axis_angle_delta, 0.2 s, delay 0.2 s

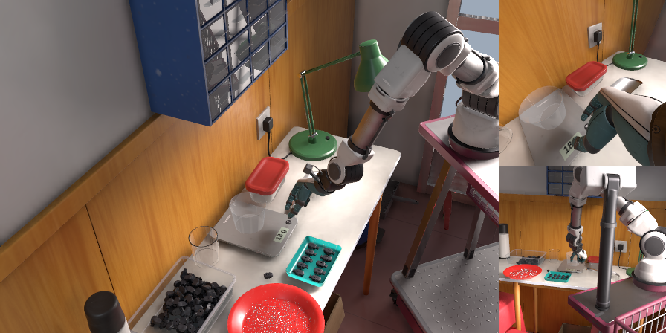R 857 -105 90, 62 9 -78, -19 -95 -26, 20, tips 15 22 124, 15 71 126, 7 43 73, -10 40 66. Camera 1240 973 1154, -19 -76 -62, -95 29 -6

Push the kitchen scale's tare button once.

position: -0.5 0.6 -3.0; rotation: -0.05 0.04 1.00 0.3; gripper: 2.0; thumb: 0.0 0.0 0.0; index: 0.0 0.0 0.0; middle: 0.0 0.0 0.0; ring: 0.0 0.0 0.0
